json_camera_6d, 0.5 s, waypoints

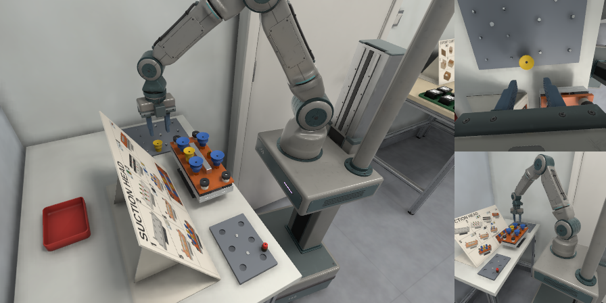R -232 -74 878, -7 77 63, 87 -26 41, 45. Base. Camera 621, 7 -77 -63
{"arm": {"position": [-0.232, -0.074, 0.878], "rotation": [-0.484, -0.580, 0.656, 0.872, -0.261, 0.413], "gripper": 0.045}, "base": [0.000, 0.000, 0.000]}

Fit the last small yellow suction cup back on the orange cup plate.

{"arm": {"position": [-0.251, -0.055, 0.916], "rotation": [-0.484, -0.580, 0.655, 0.872, -0.260, 0.415], "gripper": 0.045}, "base": [0.000, 0.000, 0.000]}
